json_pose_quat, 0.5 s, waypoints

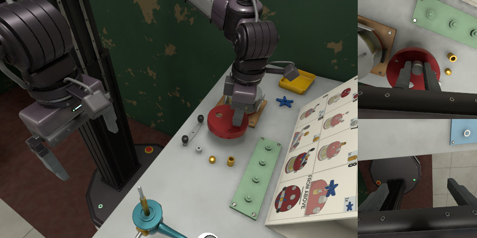R 209 -244 177, 0 0 -100, 0 -100 0, 110. L 393 58 86, 0 1 -100, 26 -96 -1, 22. Base. Camera 485 -369 489, -39 60 -70, 86 51 -3
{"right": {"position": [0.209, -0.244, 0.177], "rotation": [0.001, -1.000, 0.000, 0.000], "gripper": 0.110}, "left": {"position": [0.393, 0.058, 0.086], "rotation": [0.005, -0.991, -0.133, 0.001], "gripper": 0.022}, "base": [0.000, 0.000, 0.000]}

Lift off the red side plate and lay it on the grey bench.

{"right": {"rotation": [0.000, -1.000, 0.000, -0.001]}, "left": {"position": [0.394, 0.054, 0.039], "rotation": [0.000, -0.991, -0.133, -0.001], "gripper": 0.000}}
